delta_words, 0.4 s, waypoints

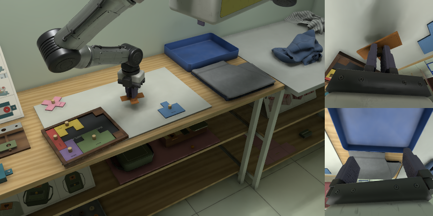R 226 615 1527, 0 100 0, 71 0 70, 94. L -116 752 1095, 0 100 0, 93 0 -36, 12. Base. Camera 826, 0 60 80, 100 -1 0

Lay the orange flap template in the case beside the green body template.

R right 0 L left 40 near 68 cw 35 close 12 B500500500
